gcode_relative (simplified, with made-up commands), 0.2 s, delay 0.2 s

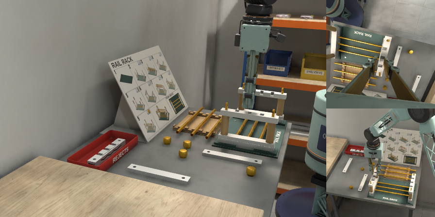R 685 -117 971, 0 0 -100, 90 43 0, 26. Base. Camera 1700 452 1316, -69 -65 -32, -69 72 3

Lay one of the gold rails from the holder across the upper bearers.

G91 G1 X-20.5 Y-31.8 Z-11.2 A0.0 B0.1 C14.3 S26.0
